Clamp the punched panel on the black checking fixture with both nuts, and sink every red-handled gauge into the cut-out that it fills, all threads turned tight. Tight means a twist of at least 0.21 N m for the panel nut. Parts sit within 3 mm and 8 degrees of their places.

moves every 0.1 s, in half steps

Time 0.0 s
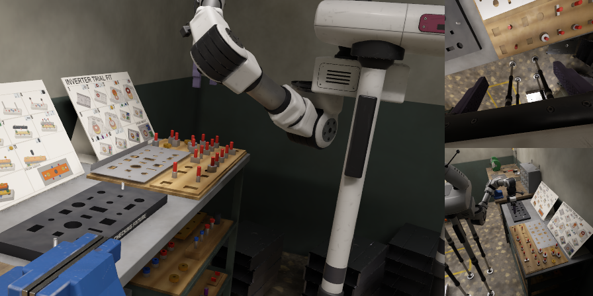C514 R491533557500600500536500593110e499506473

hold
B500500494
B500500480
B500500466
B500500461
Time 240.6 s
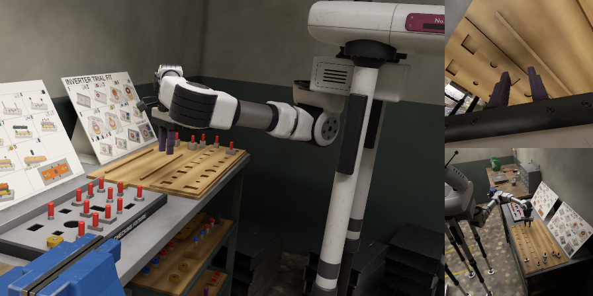C514 R466588572501600499433501574030e486535486

R524500611503500501500
R523500612
R522500610
R523498612
R524498611
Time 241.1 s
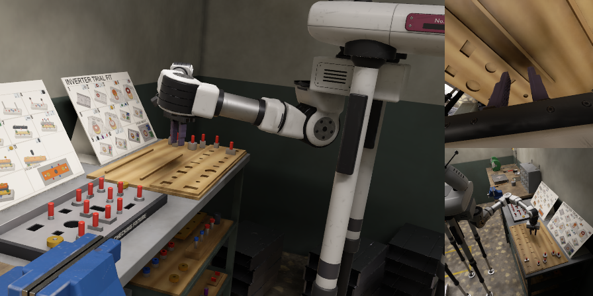C514 R471588602501600500433501574030e477533512

R524500611
R524500611
R523500612
R522500610
R522500610
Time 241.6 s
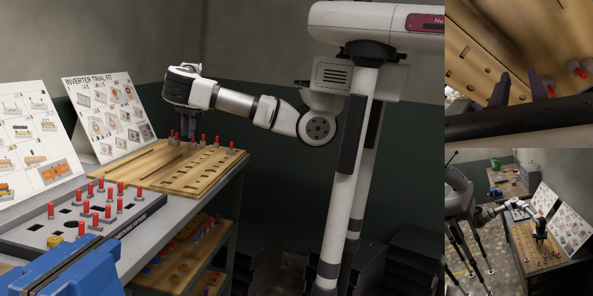C514 R477588631501600499433501574030e477533542

R521500603
R518500583
R512500558
R505500530
R500500511502498499500
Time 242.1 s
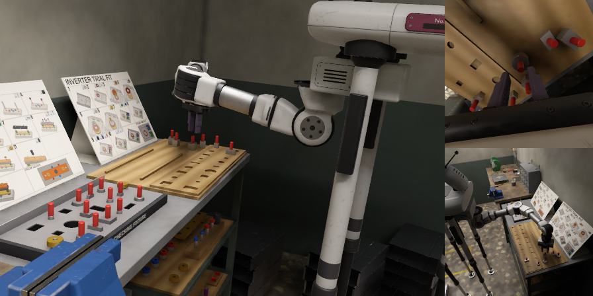C514 R481588651500600499433501574030e482533561

hold
hold
hold
R500522500501500502500
R498544501
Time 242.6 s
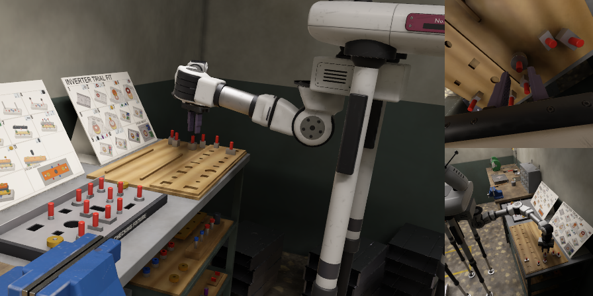C514 R481588651501600500432500574030e482534561

R498550501
R498540501
R500524500
hold
hold
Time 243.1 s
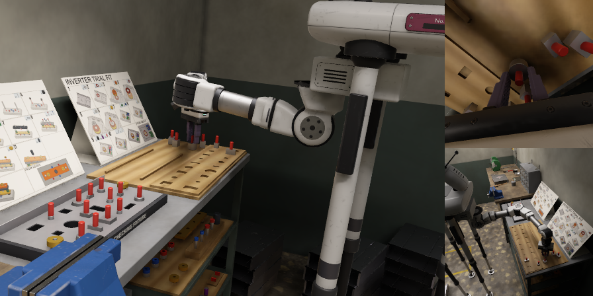C514 R481598651500600500432500574030e481538561

R500498500498500501470
hold
hold
hold
hold
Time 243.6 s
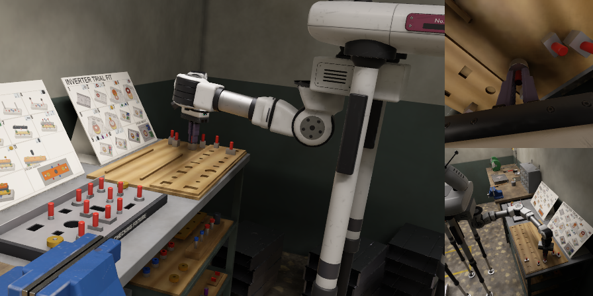C514 R481598651500600500432500574012e481538561

hold
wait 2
R500470500
R500438496
R495418476
R487424451
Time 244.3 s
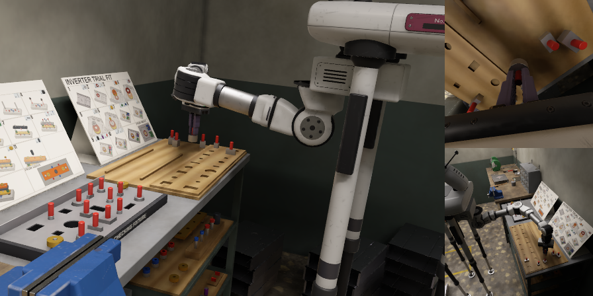C514 R481588649500600500432500574011e481533559

R478450423e480482422
R472480401
R469498390
R469500390500502500500
R471500389
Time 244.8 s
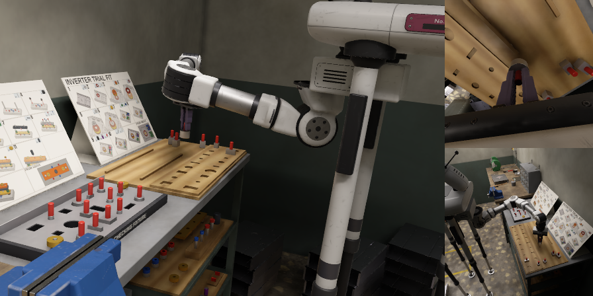C514 R474582624499600500433499574011e477530534

R469500390
R469500390
R469500390
R471500389
R469498390
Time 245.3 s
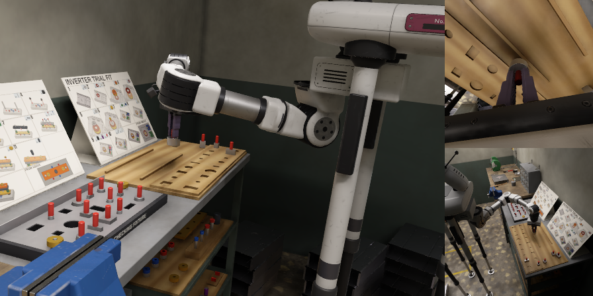C514 R466582595499600500433499574011e479531506

R470498391
R470500391
R470500391
R469498390497500499500
R469498390
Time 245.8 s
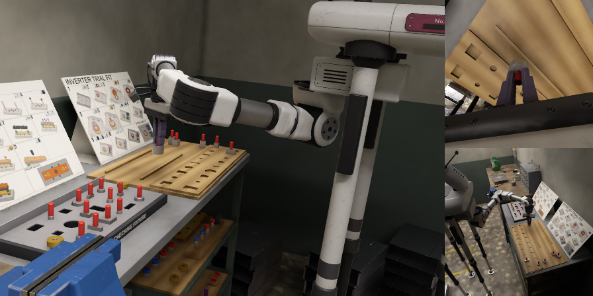C514 R459582566500600500433500574011e489533481

R470500391
R470500391
R469498390
R469498390
R470498391
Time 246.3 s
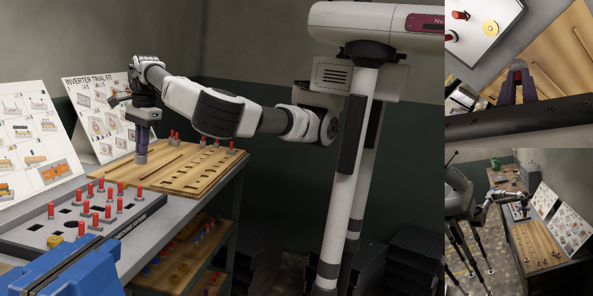C514 R451582536500600500433500574011e503536464

R470498391
R470498391500502500500
R469498390
R469498390
R472500391e538484476
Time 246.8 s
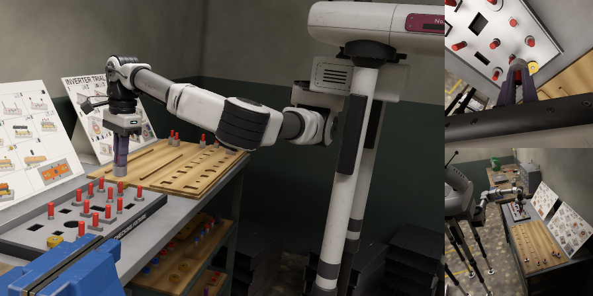C514 R443582507501600500434500575011e514538454

R472500391e532474483
R470498391498500501500e526488485
R468498392e515502490
R470498391e510500494
R470502391
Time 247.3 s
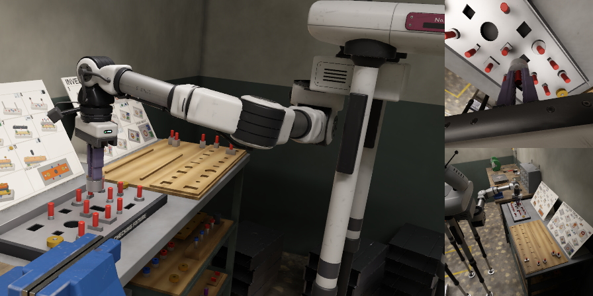C514 R436582478501600500434501575011e520535451

R472516401
R476534417
R485548452
R493546483
R498528501
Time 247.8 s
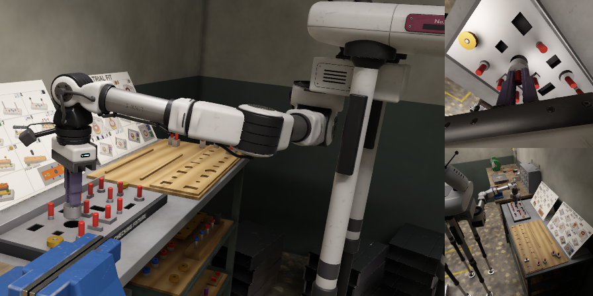C514 R431591460501600500434501575011e520540450

R501510502
hold
R501498502
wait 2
R500498500
R500500500
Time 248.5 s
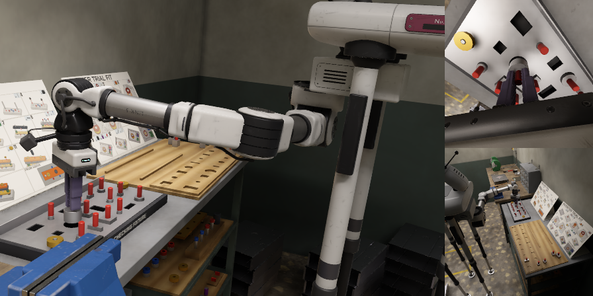C514 R431592461501600499434501575011e520541450

R501504497
R501508497
R500510500
R500510500
R500510500
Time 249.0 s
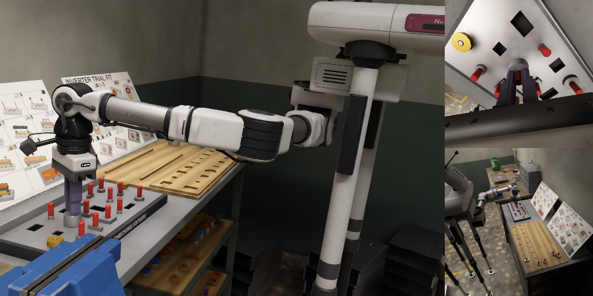C514 R431595460501600499434501575011e520542450

R500510500
R501510502
R500514500
R500512500
R502510499
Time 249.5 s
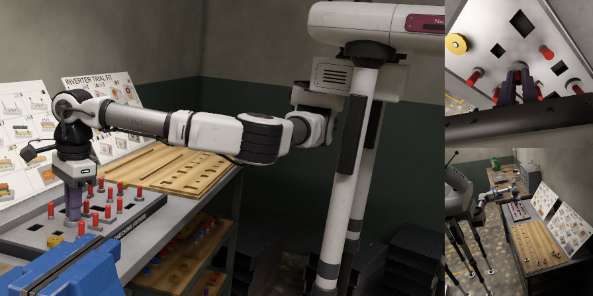C514 R431598461501600500434501575011e520543450

R502508499
R500504500
R500502500
hold
hold
R500500500
hold
hold
hold
R500498500
hold
hold
hold
R500500500500500500515
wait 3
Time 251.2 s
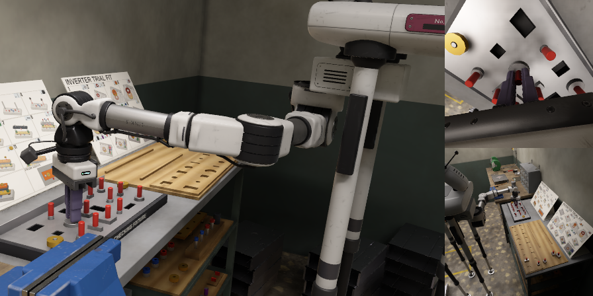C514 R432599461501600499434501575011e521544450

hold
hold
hold
hold
R500470500
R503444507
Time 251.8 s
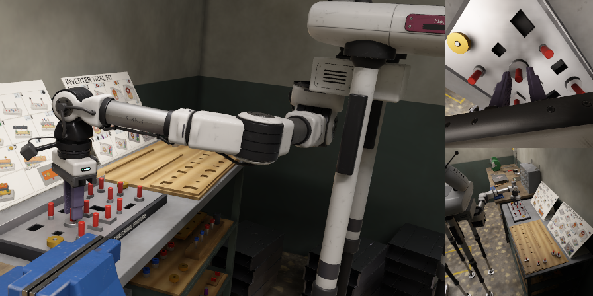C514 R432595461501600499434501575026e520543450

R521446541
R539470577
R549486597
R551496602499500498504
R551500602
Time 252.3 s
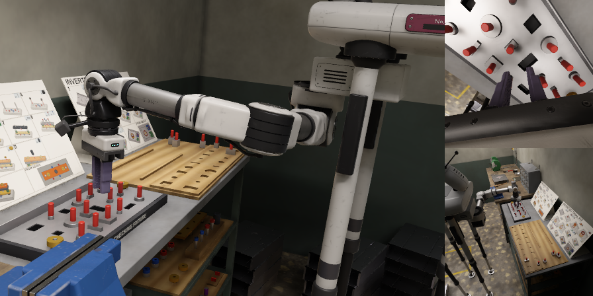C514 R442589482501600498434502575026e524538448

R551502602
R554502603
R552502604
R551500602
R551500602
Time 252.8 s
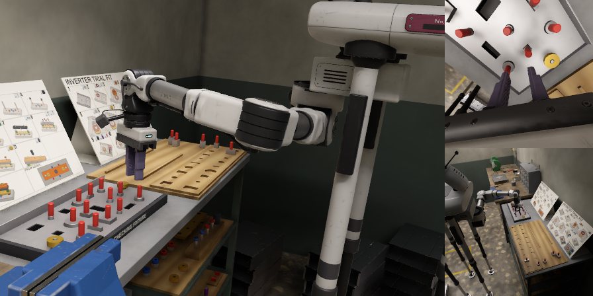C514 R455589509501600498434502575030e522536449

R552502604502500499500
R551502602
R551500602
R551500602e451498534
R551500602502498499500
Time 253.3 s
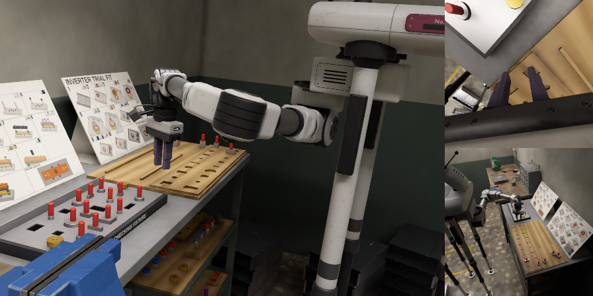C514 R468589537500600499434501575030e512534457

R551500602
R550500600
R550500600
R550500600
R551500602
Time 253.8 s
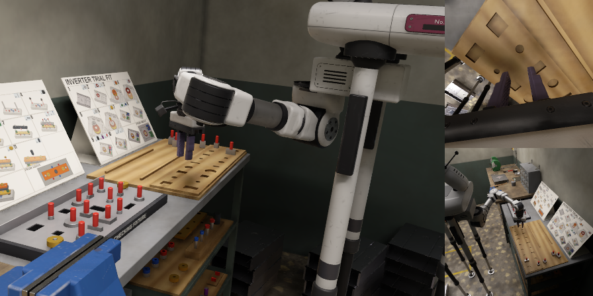C514 R481589564500600499433501574030e496530473

R551500602
R551500602
R550500600
R550500600
R550500600
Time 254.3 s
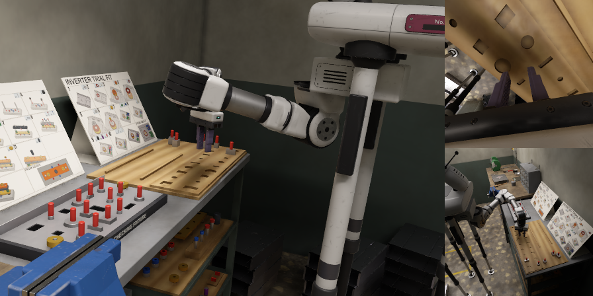C514 R495589591500600499433501574030e482526499

R551500602
R551500602
R550500600
R550500600
R550500600503500501500
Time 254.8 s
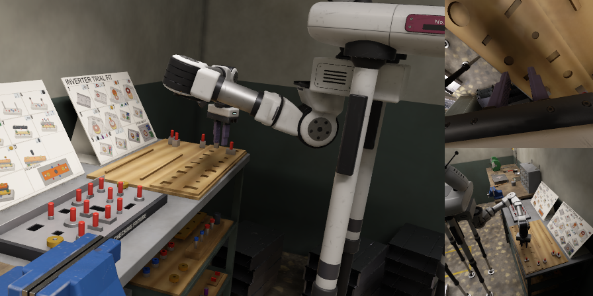C514 R508589618500600499433501574030e478524531

R550500600
R546498596
R537500578
R528500554502498499500
R514500529
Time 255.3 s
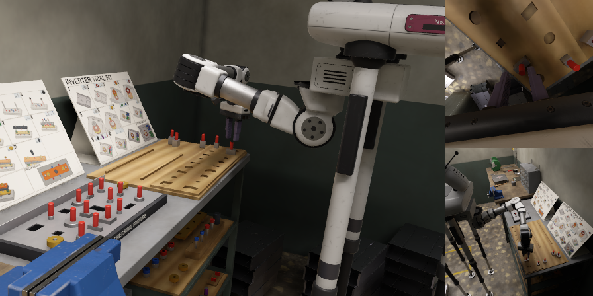C514 R518589638500600499432500574030e482524555

hold
hold
hold
R498520501
R498542501
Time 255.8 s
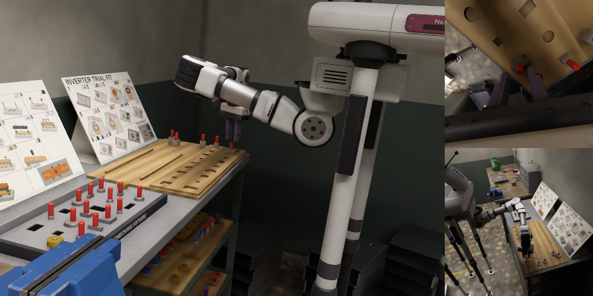C514 R517592639500600500432500574030e482525556

R498548501
R498536501
R500520500
hold
hold
R500500500500500500470
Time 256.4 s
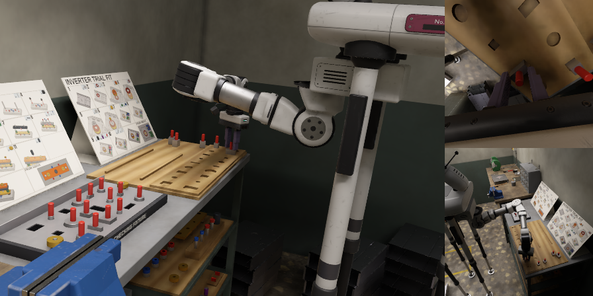C514 R517598639500600500432500574030e481529557

Re497508499
hold
hold
hold
hold
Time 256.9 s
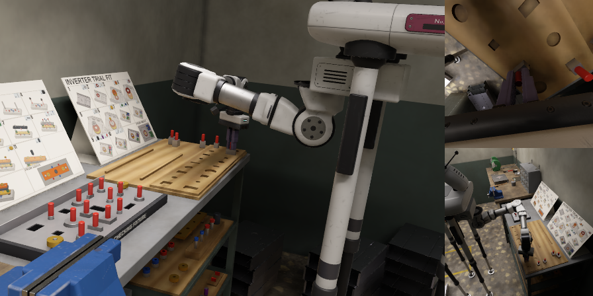C514 R517598639500600500432500574011e481530557

hold
hold
R500468500
R499436496
R490422480500494500500
R480428456500488500500
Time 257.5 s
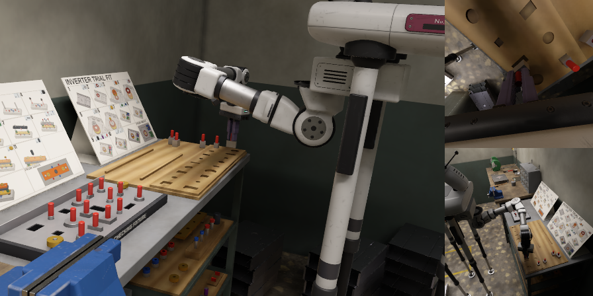C514 R517588637500600500431500573011e482525554

R469454426500478500500
R459482407500472500500
R454498395500468500500
R454500394497466499500
R454500394497466499500
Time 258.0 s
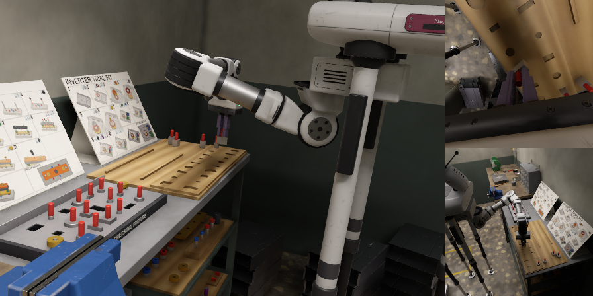C514 R508582616500600501417499556011e479520527

R454500395498468501500
R454502395498468501500
R454500395498468501500
R454500394499468498500
R454500394499468498500
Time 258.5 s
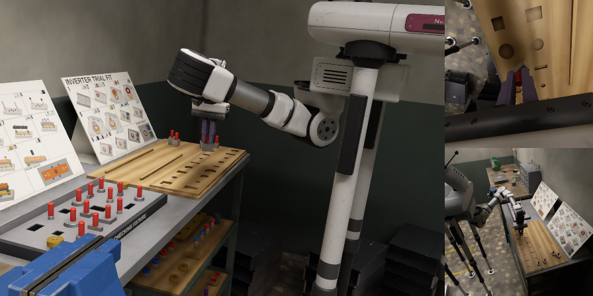C514 R495582585500600500403500526011e486520496

R454500395498468501500
R454500395498468501500
R454500395500468500500
R454498395500468500500
R453498396498468501500
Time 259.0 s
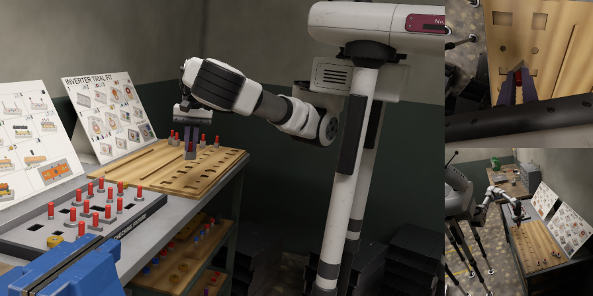C514 R484582560500600500400500499011e502522469

R453500396498468501500
R454500394498468501500
R454500394500466500500
R454498395500466500500
R454500395497468499500
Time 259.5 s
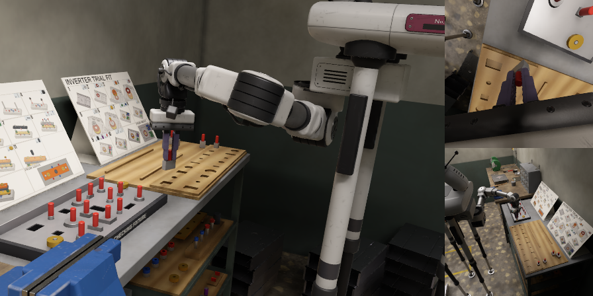C514 R472582532500600500405500469011e520525453

R454500395497468499500
R453500396500468500500
R453498396501468502500
R455502397498468501500
R460516408498472501500
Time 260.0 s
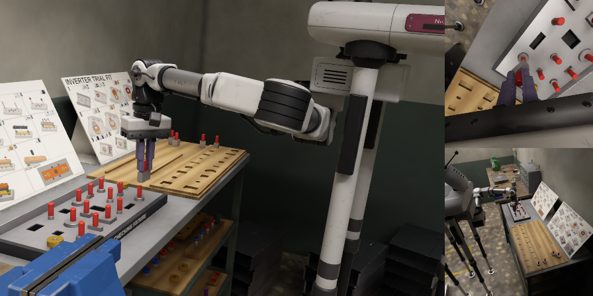C514 R459582501501600500420501440011e531527447

R467532427498478501500
R481546458498488501500
R492546486
R500530500
hold
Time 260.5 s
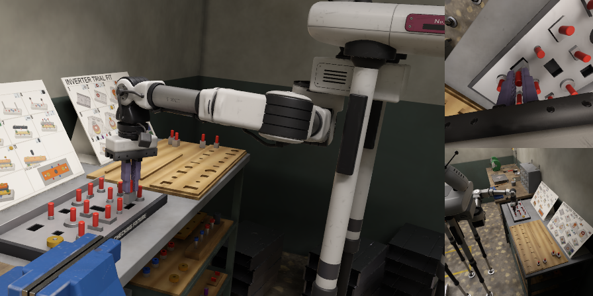C514 R455592491501600499426500433011e532531446

hold
hold
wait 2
R498500501502500499500
R498502501502502499500
R499506503
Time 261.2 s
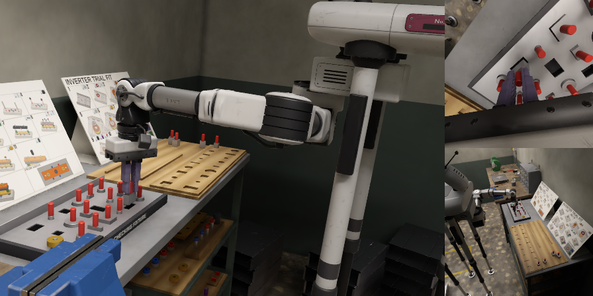C514 R455592491501600500426501433011e532532446

R501508502
R500510500
R500512500
R500512500
R500510500
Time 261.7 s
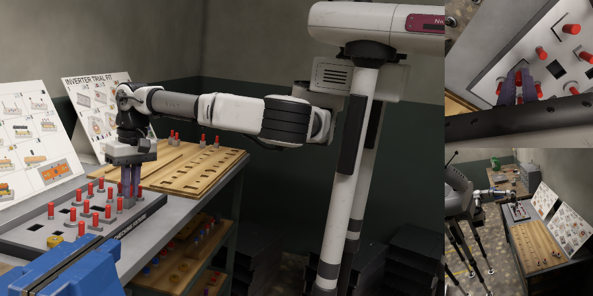C514 R455595491501600500425501433011e531533446

R500514500
R498514501
R498512501
R498510501
hold
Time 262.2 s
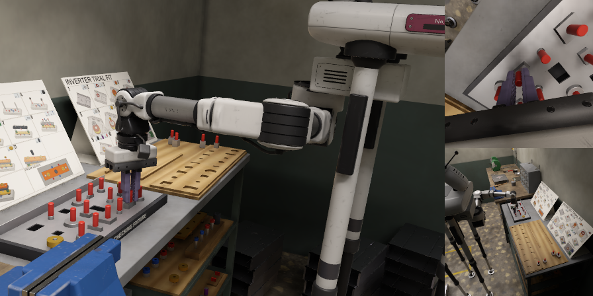C514 R455598491502600500425501433011e531535445

hold
R498500501501500502515
hold
hold
hold
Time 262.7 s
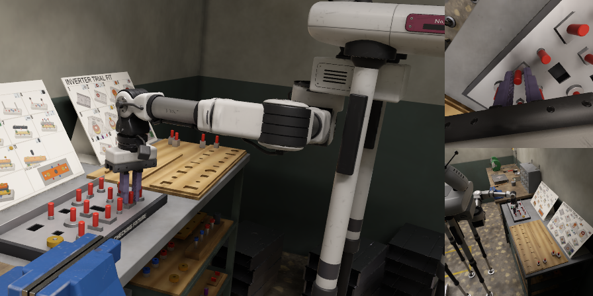C514 R455598491501600500425500433025e531535445

hold
hold
R500472500
R501446508500502500500
R504446543500508500500
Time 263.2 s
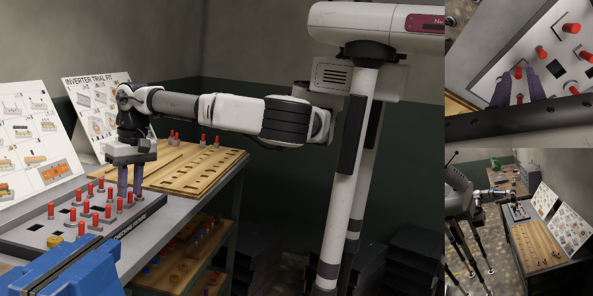C514 R454593492500600500425500434026e532532446

R506466581500516500500
R506486603500520500500
R508496608502522499504
R508500608502522499500e439502535
R508500608500522500500e434502541
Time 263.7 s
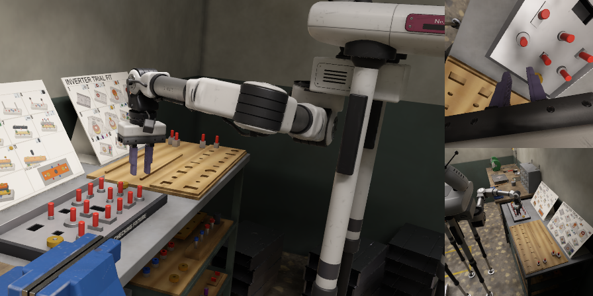C514 R456588517501600500415501448026e519529453

R508500608500520500500
R508500608500520500500
R508500608500520500500
R508500608502522499500
R508500608502522499500
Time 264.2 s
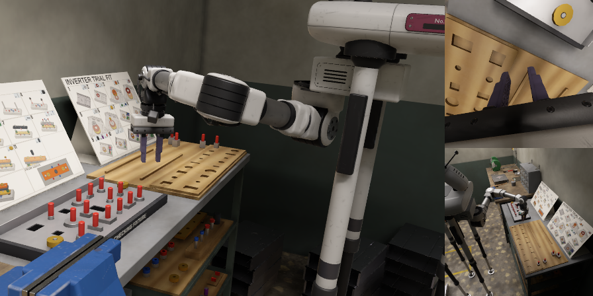C514 R458588546501600500406501465030e501528467

R508500608501522502500
R508500608501520502500
R508500608502520499500
R508500607502522499500
R508500607500522500500
